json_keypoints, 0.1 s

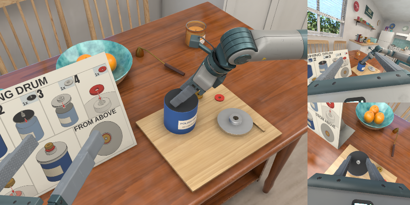R 613 -379 132, 52 7 -85, 13 -99 0, 60. L 584 54 386, 30 -95 -9, -87 -31 37, 128. Camera 284 215 786, 41 -57 -71, -82 -58 -1
{"right": {"points": [550.6, -387.1, 234.4, 608.0, -339.4, 132.3, 618.4, -418.3, 132.4]}, "left": {"points": [548.0, 167.5, 396.8, 519.3, 30.4, 413.3, 648.6, 76.6, 358.0]}}

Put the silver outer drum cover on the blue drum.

{"right": {"points": [549.6, -387.0, 247.6, 607.1, -339.4, 145.5, 617.2, -418.5, 145.5]}, "left": {"points": [547.8, 167.5, 396.8, 519.1, 30.5, 413.4, 648.4, 76.7, 358.1]}}
